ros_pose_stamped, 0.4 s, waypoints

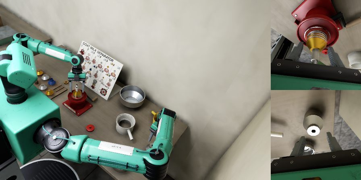R 529 -488 108, -27 -1 -96, 3 -100 0, 58. L 475 131 134, -30 -30 -91, 72 -69 -1, 68. Base. Camera -201 -720 1171, 63 38 -67, 62 -77 15
right_pose: {position: {x: 0.5289, y: -0.4878, z: 0.1081}, orientation: {x: 0.991, y: 0.013, z: -0.136, w: 0.004}}
right_gripper: {position: 0.0582}
left_pose: {position: {x: 0.4753, y: 0.1315, z: 0.1337}, orientation: {x: 0.898, y: 0.382, z: -0.200, w: 0.082}}
left_gripper: {position: 0.0676}
base: {forward: 0.0000, left: 0.0000, turn_left: 0.000}

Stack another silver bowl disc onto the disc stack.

right_pose: {position: {x: 0.5287, y: -0.4876, z: 0.1084}, orientation: {x: 0.991, y: 0.013, z: -0.136, w: 0.004}}
left_pose: {position: {x: 0.4941, y: 0.1773, z: 0.1721}, orientation: {x: 0.899, y: 0.383, z: -0.199, w: 0.082}}
base: {forward: 0.0000, left: -0.0001, turn_left: 0.000}
